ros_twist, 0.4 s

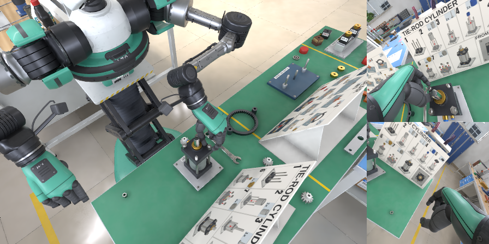R 416 -319 214, -2 0 -100, 100 8 -2, 21, tips 15 21 124, 15 72 125, 6 43 74, -10 40 66, -21 39 59. L 514 27 154, 5 -14 -99, -95 -30 -1, 8, tips 15 -31 124, 15 -64 126, 6 -43 74, -10 -41 66, -21 -39 60. Base. Camera 756 -223 733, -50 34 -80, 65 76 -8

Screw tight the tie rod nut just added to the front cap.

right_twist: {linear: {x: 0.000, y: 0.000, z: 0.000}, angular: {x: 0.00, y: 0.00, z: 0.00}}
right_gripper: {position: 0.021}
right_thumb: {thumb_x: 0.000, thumb_y: 0.000, thumb_z: 0.000}
right_index: {index_x: 0.000, index_y: 0.000, index_z: 0.000}
right_middle: {middle_x: 0.000, middle_y: 0.000, middle_z: 0.000}
right_ring: {ring_x: 0.000, ring_y: 0.000, ring_z: 0.000}
right_little: {little_x: 0.000, little_y: 0.000, little_z: 0.000}
left_twist: {linear: {x: 0.003, y: 0.001, z: -0.006}, angular: {x: 0.00, y: 0.00, z: 0.13}}
left_gripper: {position: 0.000}
left_thumb: {thumb_x: -0.001, thumb_y: -0.017, thumb_z: 0.002}
left_index: {index_x: 0.000, index_y: -0.005, index_z: -0.001}
left_middle: {middle_x: 0.000, middle_y: 0.000, middle_z: 0.000}
left_ring: {ring_x: 0.000, ring_y: 0.000, ring_z: 0.000}
left_little: {little_x: 0.000, little_y: 0.000, little_z: 0.000}
cmd_vel: {linear: {x: 0.000, y: 0.000}, angular: {z: 0.000}}
